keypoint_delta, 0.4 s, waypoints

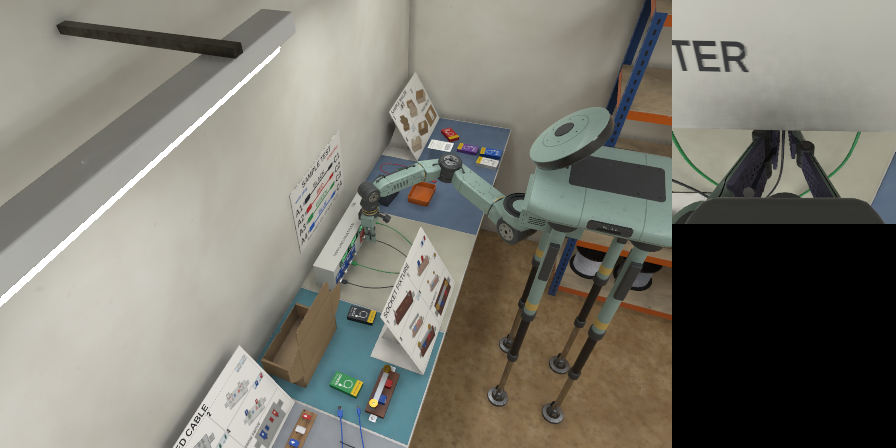R 35 1462 1397, 2 100 -1, 39 0 92, 10. Base. Camera 1517, -6 70 71, 100 8 0

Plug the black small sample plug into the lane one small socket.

R495500503502500510494500491 B500500500
